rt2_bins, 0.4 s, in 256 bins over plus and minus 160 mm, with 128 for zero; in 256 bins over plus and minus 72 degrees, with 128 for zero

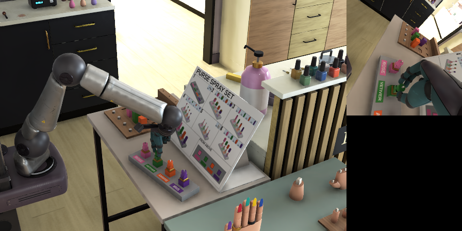R 473 -138 88, 0 0 -100, 18 98 0, 15, tips 15 31 125, 24 62 126, 7 61 125, -10 40 66, -22 39 60. Base. Camera -84 -1344 1033, 39 76 -51, 89 -45 1

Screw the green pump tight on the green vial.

0 128 128 127 128 128 94 255 129 144 123 127 119 125 127 122 125 128 128 126 129 128 126 128 128 128
